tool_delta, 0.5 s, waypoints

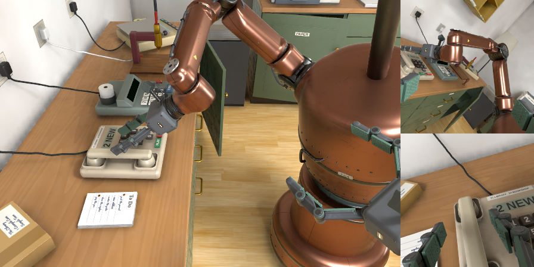R -223 574 687, -81 59 2, 3 0 100, 73. L 210 370 402, -48 7 87, 78 -43 46, 138. Camera 1419, 0 63 78, 100 0 0

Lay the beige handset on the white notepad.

R467500552500500500500 L500500500
